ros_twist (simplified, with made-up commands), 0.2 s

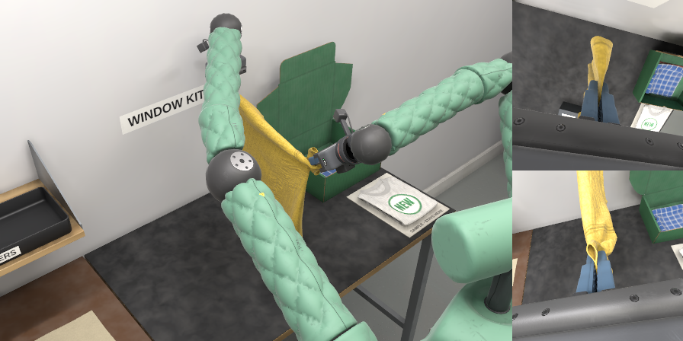R 617 -87 403, 79 1 -62, 2 -100 1, 3. L 991 -87 421, 7 1 -100, 1 -100 -1, 3. Base. Camera -200 742 1223, 63 -50 -59, -63 -78 -2

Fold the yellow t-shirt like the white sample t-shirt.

right_twist: {linear: {x: -0.002, y: 0.001, z: 0.001}, angular: {x: 0.00, y: 0.00, z: 0.00}}
right_gripper: {position: 0.000}
left_twist: {linear: {x: -0.002, y: 0.001, z: 0.002}, angular: {x: 0.00, y: 0.00, z: 0.00}}
left_gripper: {position: 0.000}
cmd_vel: {linear: {x: 0.005, y: -0.130}, angular: {z: 0.01}}
